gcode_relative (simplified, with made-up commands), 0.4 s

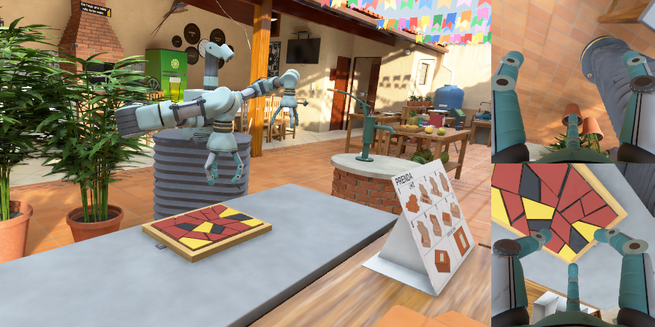R 152 -516 156, 0 0 -100, 51 86 0, 69, tips 0 -42 147, 37 21 147, -37 21 147. L 391 280 253, 0 0 -100, 26 -97 0, 142, tips 0 82 147, 71 -41 147, -71 -41 147. Base. Camera 287 -1550 454, -5 97 -23, 100 7 6

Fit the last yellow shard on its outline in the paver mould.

M2
